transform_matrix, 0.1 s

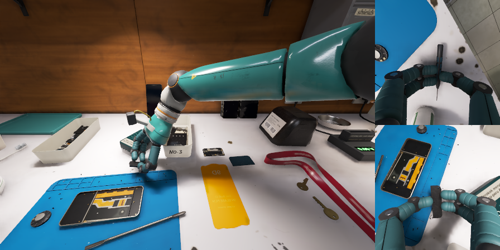R 476 128 777, -23 51 -82, 89 46 3, 12, tips 0 -16 130, 12 13 130, -12 13 130. L 298 374 756, 2 -1 -100, -76 65 -2, 2, tips 0 11 130, 12 -8 131, -12 -8 131. Base. Head -1 29. Camera 199 -1 1047, 88 -1 -48, -1 -100 0
right matrix: -0.393 0.889 -0.235 0.476 0.725 0.457 0.515 0.128 0.565 0.032 -0.825 0.777; gripper: 0.012; thumb: 0.000 -0.016 0.130; index: 0.012 0.013 0.130; middle: -0.012 0.013 0.130
left matrix: -0.646 -0.763 0.015 0.298 -0.764 0.646 -0.008 0.374 -0.004 -0.017 -1.000 0.756; gripper: 0.002; thumb: 0.000 0.011 0.130; index: 0.012 -0.008 0.131; middle: -0.012 -0.008 0.131
base: 0.000 0.000 0.000
head: -0.010 0.498

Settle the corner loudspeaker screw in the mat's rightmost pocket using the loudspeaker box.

right matrix: -0.393 0.889 -0.235 0.473 0.725 0.457 0.515 0.127 0.565 0.032 -0.825 0.779; gripper: 0.000; thumb: 0.000 -0.014 0.129; index: 0.012 0.011 0.129; middle: -0.012 0.011 0.130
left gripper: 0.000; thumb: 0.000 0.007 0.127; index: 0.012 -0.003 0.128; middle: -0.012 -0.004 0.129
head: -0.010 0.495
